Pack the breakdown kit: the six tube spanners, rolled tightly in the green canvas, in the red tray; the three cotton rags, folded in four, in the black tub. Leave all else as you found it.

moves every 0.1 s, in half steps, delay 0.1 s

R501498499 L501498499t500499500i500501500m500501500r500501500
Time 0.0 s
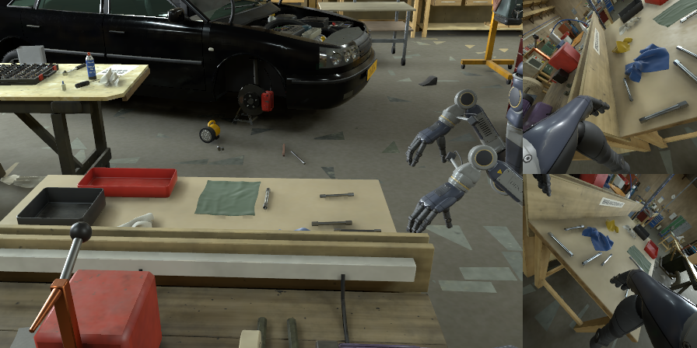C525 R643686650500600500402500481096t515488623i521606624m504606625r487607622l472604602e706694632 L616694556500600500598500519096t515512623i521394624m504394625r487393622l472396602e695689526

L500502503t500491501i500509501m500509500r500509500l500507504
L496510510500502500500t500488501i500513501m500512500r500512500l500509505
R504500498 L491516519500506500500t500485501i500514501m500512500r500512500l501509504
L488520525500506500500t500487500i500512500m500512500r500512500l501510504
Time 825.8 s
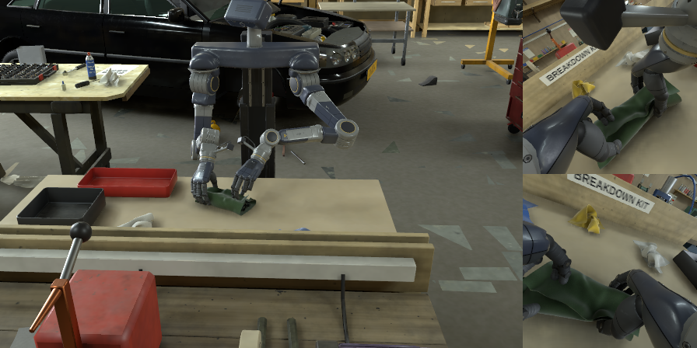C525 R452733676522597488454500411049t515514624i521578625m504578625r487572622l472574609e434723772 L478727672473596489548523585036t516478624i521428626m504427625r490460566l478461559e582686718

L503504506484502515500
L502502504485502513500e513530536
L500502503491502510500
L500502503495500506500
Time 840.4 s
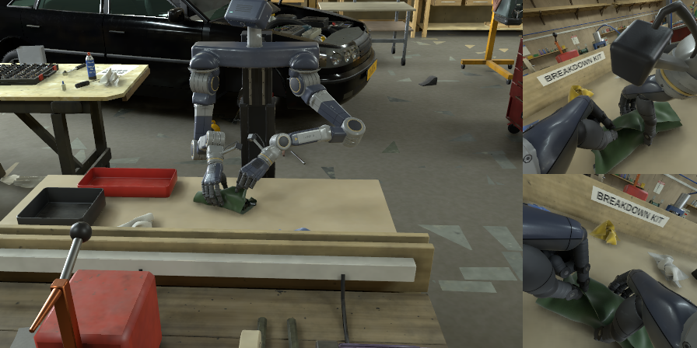C525 R463733673527595484468493406059t513500624i521573625m504575626r487574622l472577610e434723772 L478722672456589496547527584000t514460625i517449626m506455563r490457556l478458551e588685722

hold
hold
hold
hold
hold
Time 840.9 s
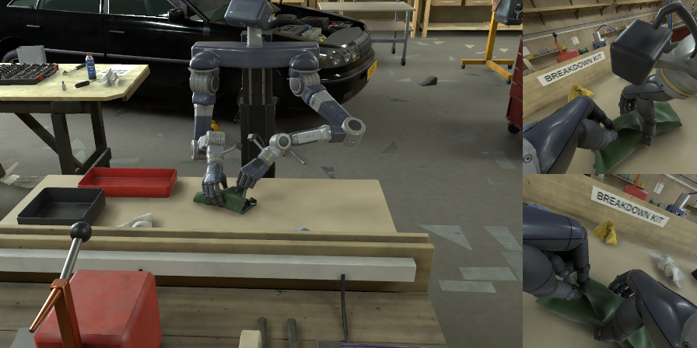C525 R463733673527595484468493406059t513500624i521573625m504575626r487574622l472577610e434723772 L478722672456589496547527584000t514460625i517449626m506455563r490457556l478458551e588685722

hold
hold
hold
hold
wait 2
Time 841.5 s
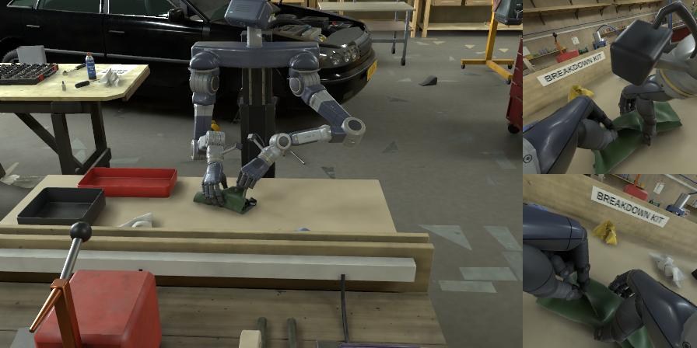C525 R463733673527595484468493406058t513500624i521573625m504575626r487574622l472577610e434723772 L478722672456589496547527584000t514460625i517449626m506455563r490457556l478458551e588685722

hold
hold
hold
L500500506499500501500
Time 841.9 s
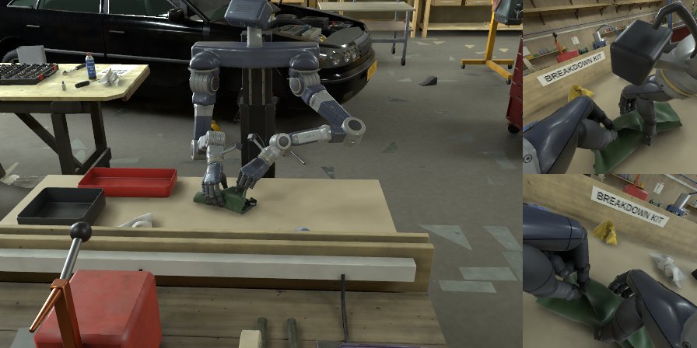C525 R463733673527595484468493406059t513500624i521573625m504575626r487574622l472577610e434723772 L478722672456589496547527584000t514460625i517449626m506455563r490457556l478458551e588685722

L502500507497500503500
L503500511497500503500e506504508
L503502511497500503500
L503502511496500502500
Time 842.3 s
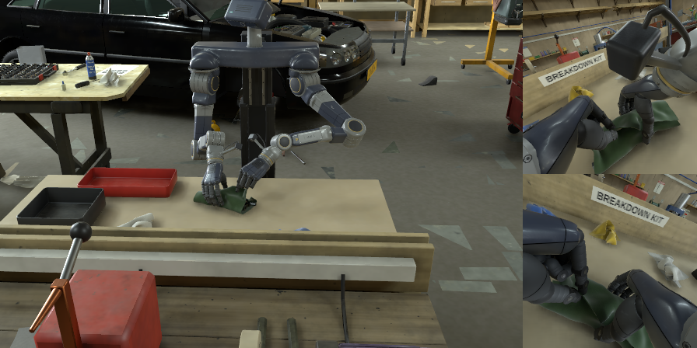C525 R463733673527595484468493406059t513500624i521573625m504575626r487574622l472577610e434723772 L478722674454588494547530583000t514460625i517449626m506455563r490457556l478458551e589687724

L503502511496500502500
L503502511497500503500
L503500511497500503500
L503502511496500502500
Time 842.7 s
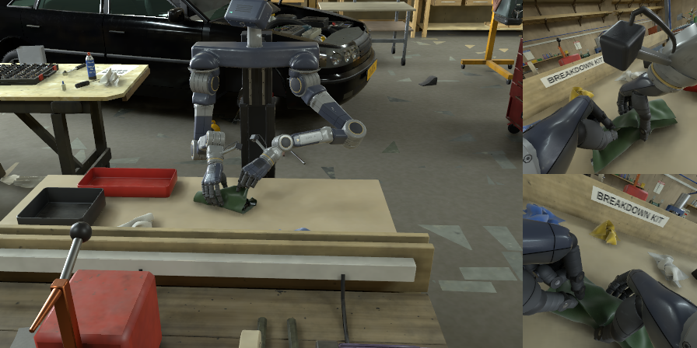C525 R463733673527595484468493406059t513500624i521573625m504575626r487574622l472577610e434723772 L479723676452587492546533583000t514460625i517448626m506455563r490457556l478458551e590690728

L505502510
L503500508499500501500
L500500506
hold
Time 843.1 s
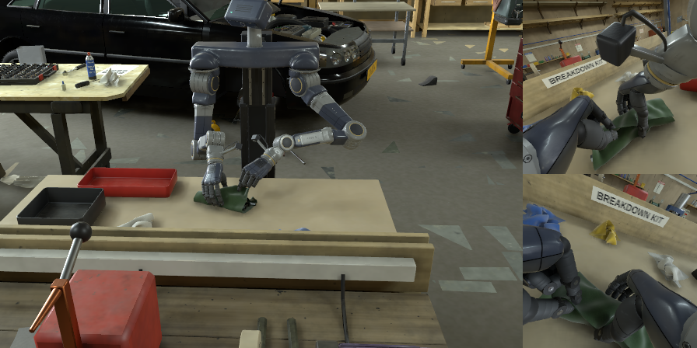C525 R463733673527595484468493406059t513500624i521573625m504575626r487574622l472577610e434723772 L480723677451587491546534582000t514460625i517448626m506455563r490457556l478458551e591692730

hold
hold
hold
hold
hold
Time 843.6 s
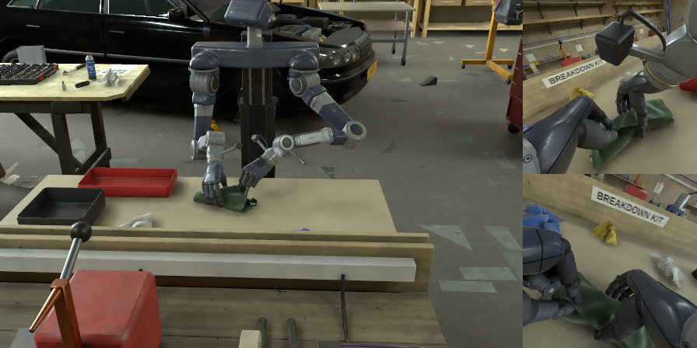C525 R463733673527595484468493406059t513500624i521573625m504575626r487574622l472577610e434723772 L480723677451587491546534582000t514460625i517448626m506455563r490457556l478458551e591692730

hold
hold
hold
hold
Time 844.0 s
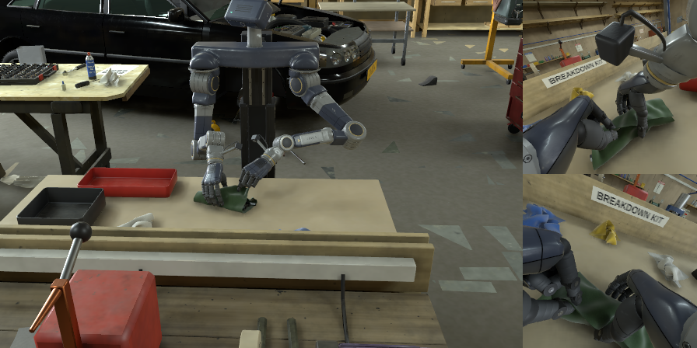C525 R463733673527595484468493406059t513500624i521573625m504575626r487574622l472577610e434723772 L480723677451587491546534582000t514460625i517448626m506455563r490457556l478458551e591692730

hold
L502500504
L502502507
L503502508
L503504508
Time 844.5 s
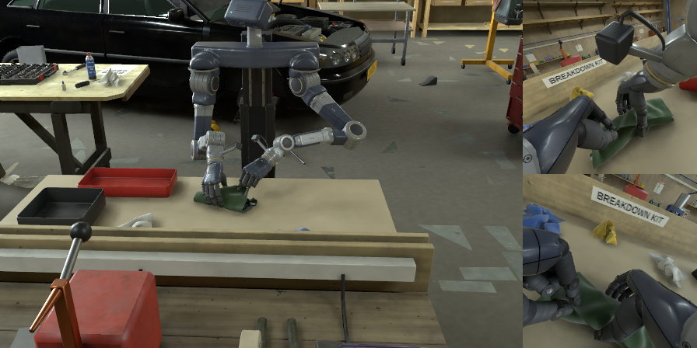C525 R463733673527595484468493406058t513500624i521573625m504574626r487574622l472577610e434723772 L480724678451587491546534582000t514460625i517448626m506455563r490457556l478458551e591692731

L502504510499500499500
L502504510
L503504508
L502502507
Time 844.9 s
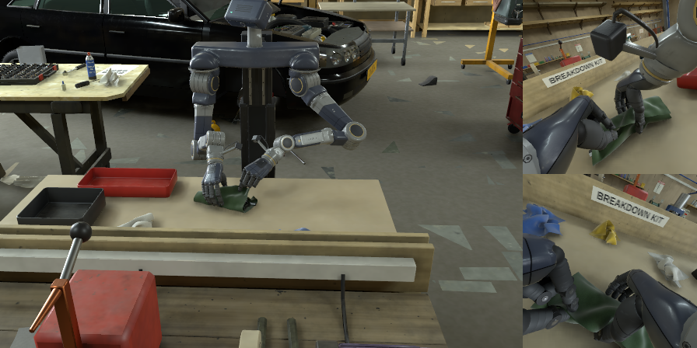C525 R463733673527595484468493406058t513500624i521573625m504574626r487574622l472577610e434723772 L481725679452587490546534582000t514460625i517448626m506455563r490457556l478458551e592694733

L500502506
L500502506
L502500504
hold
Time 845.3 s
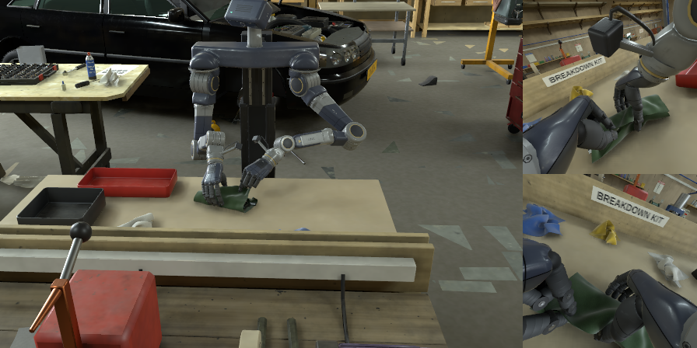C525 R463733673527595484468493406058t513500624i521573625m504574626r487574622l472577610e434723772 L481725680452587490546534582000t514460625i517448626m506455563r490457556l478458551e592694734

hold
hold
hold
hold
hold
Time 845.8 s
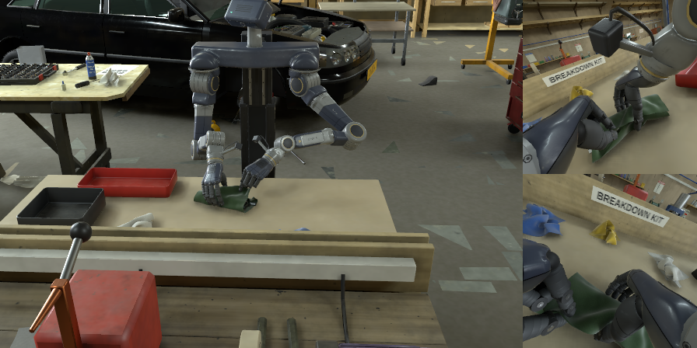C525 R463733673527595484468493406058t513500624i521573625m504574626r487574622l472577610e434723772 L481725680452587490546534582000t514460625i517448626m506455563r490457556l478458551e592694734

hold
hold
hold
hold
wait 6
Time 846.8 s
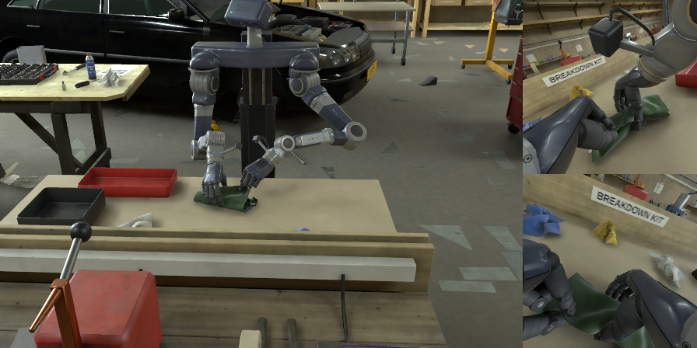C525 R463733673527595484468493406058t513500624i521573625m504574626r487574622l472577610e434723772 L481725680452587490546534582000t514460625i517448626m506455563r490457556l478458551e592694734

hold
hold
L500500503
L500504503
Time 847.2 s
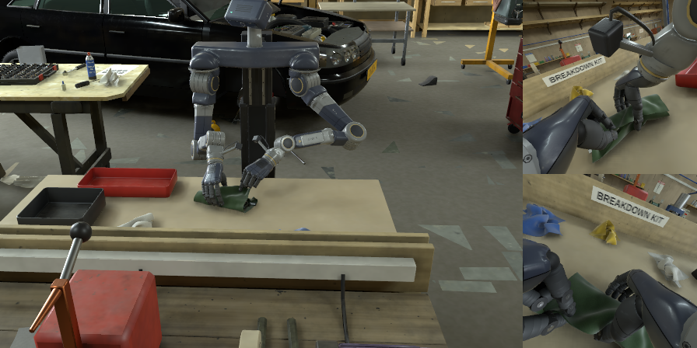C525 R463733673527595484468493406058t513500624i521573625m504574626r487574622l472577610e434723772 L481725680452587490546534582000t514460625i517448626m506455563r490457556l478458551e592694734

L500506503
L500506503
L499506504
L499506504
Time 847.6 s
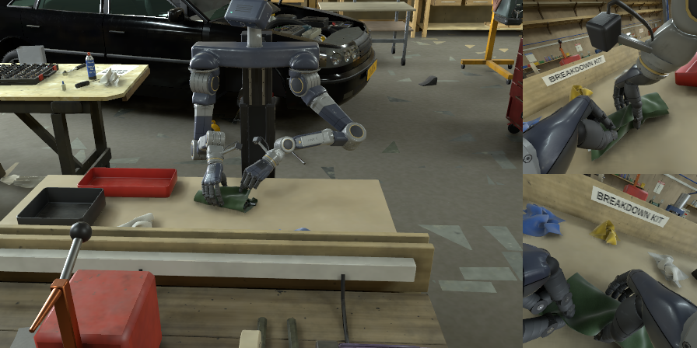C525 R463733673527595484468493406058t513500624i521573625m504574626r487574622l472577610e434723772 L481727681452587490546534582000t514460625i517448626m506455563r490457556l478458551e592695735

L500506503
L499508501
L499508501
L499506501
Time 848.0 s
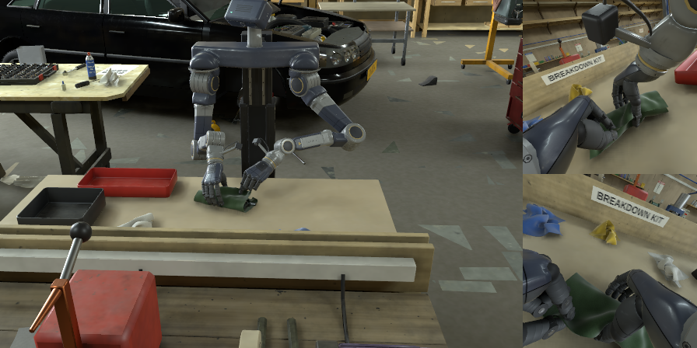C525 R463733673527595484468493406058t513500624i521573625m504574626r487574622l472577610e434723772 L481729681452587490546534582000t514460625i517448626m506455563r490457556l478458551e591696735

L500506500
L499506501
L499504501
L499502501
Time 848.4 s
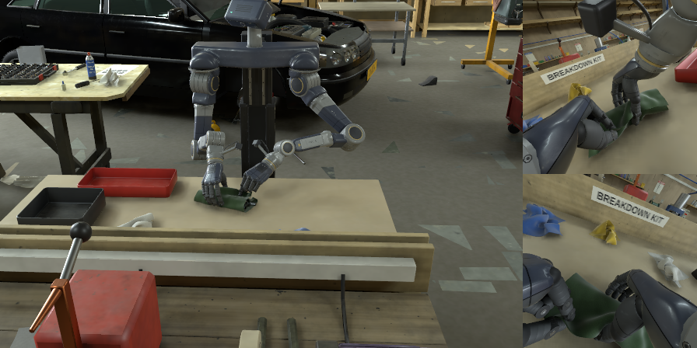C525 R463733673527595484468493406058t513500624i521573625m504574626r487574622l472577610e434723772 L481730680452587490546534582000t514460625i517448626m506455563r490457556l478458551e591696736

hold
L500500503
hold
hold
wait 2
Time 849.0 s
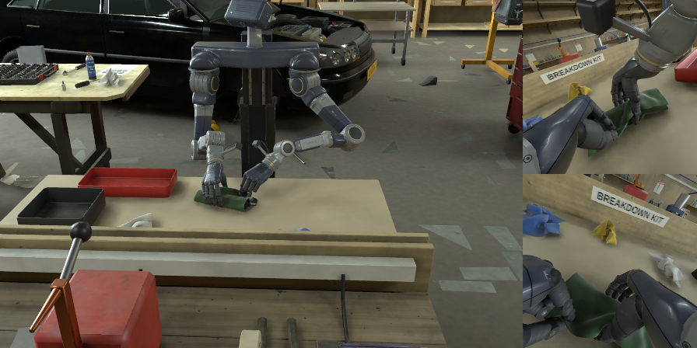C525 R463733673527595484468493406058t513500624i521573625m504574626r487574622l472577610e434723772 L481730680452587490546534582000t514460625i517448626m506455563r490457556l478458551e591697736

hold
hold
hold
hold
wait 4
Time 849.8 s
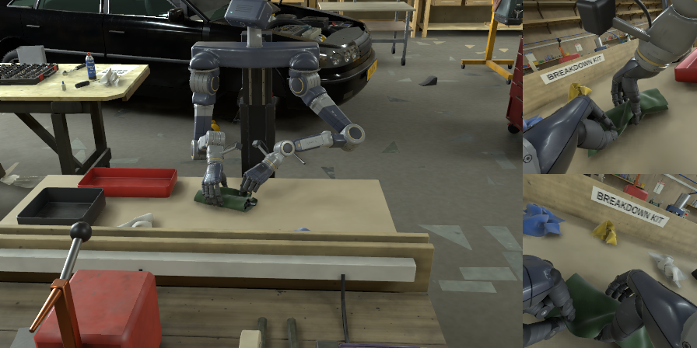C525 R463733673527595484468493406058t513500624i521573625m504574626r487574622l472577610e434723772 L481730680452587490546534582000t514460625i517448626m506455563r490457556l478458551e591697736

hold
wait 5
L500500503
L500502503
L500504503
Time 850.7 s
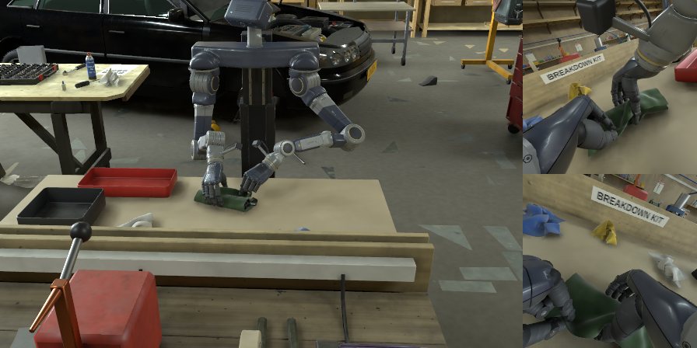C525 R463733673527595484468493406058t513500624i521573625m504574626r487574622l472577610e434723772 L481730681452587490546534582000t514460625i517448626m506455563r490457556l478458551e591697736

L500504503
L500504506
L500504506
L502504504
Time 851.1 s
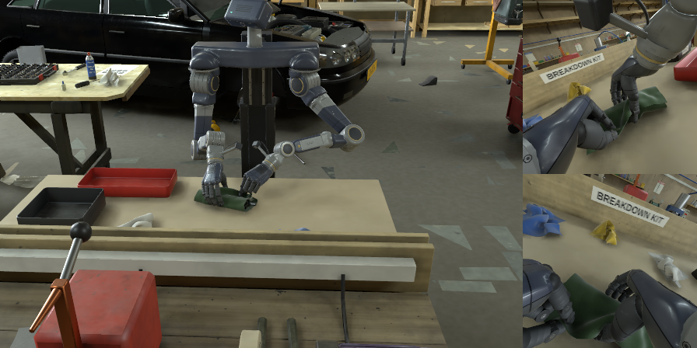C525 R463733673527595484468493406058t513500624i521573625m504574626r487574622l472577610e434723772 L481731681452587490546534582000t514460625i517448626m506455563r490457556l478458551e591698737

L502506504
hold
L500504503
L500504503
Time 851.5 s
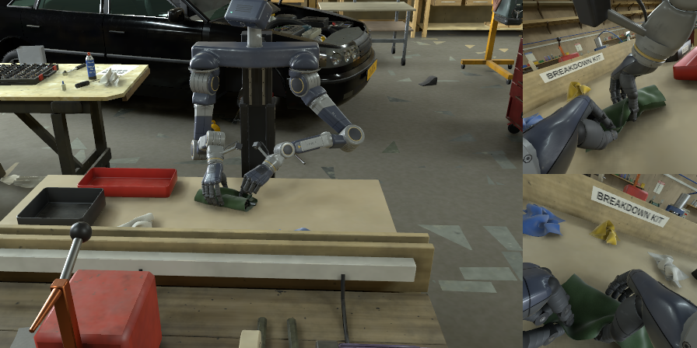C525 R463733673527595484468493406058t513500624i521573625m504574626r487574622l472577610e434723772 L481732681452587490546535582000t514460625i517448626m506455563r490457556l478458551e591698738

hold
L500502503
hold
L500500503
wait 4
